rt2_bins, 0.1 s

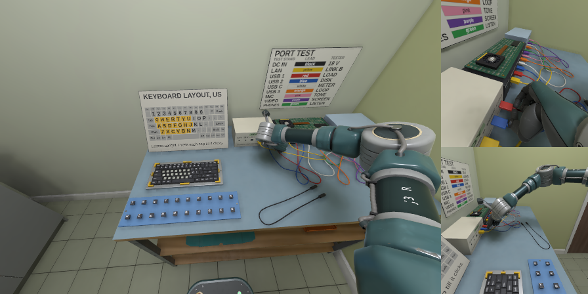R 660 -316 39, 47 2 -88, -3 -100 -4, 0, tips 17 38 106, 19 57 107, 6 43 74, -10 40 66, -22 39 59. Base. Head -4 45. Camera 133 -10 573, 70 -5 -71, -7 -100 0

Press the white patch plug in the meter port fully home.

0 129 128 128 132 128 128 255 129 127 129 128 128 128 128 128 128 128 128 128 128 128 128 128 128 128 128 128
